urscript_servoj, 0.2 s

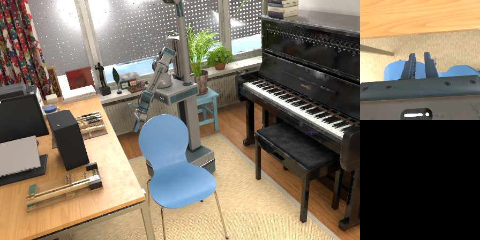R joints -72 61 -41 80 13 34 58, 577 424 143, 49 -13 -86, -25 -97 -1, 16. Torso joints 543. Base. Camera 1331 2059 1039, -50 -74 -44, -79 60 -12
servoj([-1.2538, 1.0577, -0.7162, 1.3973, 0.2214, 0.5915, 1.0113])
rq_move(217)
set_torso([0.543])
set_base([0.000, 0.000, 0.0000])

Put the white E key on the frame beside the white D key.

servoj([-1.1199, 0.8995, -0.5894, 1.6136, 0.1723, 0.3835, 0.7407])
set_base([0.000, 0.000, -0.0002])
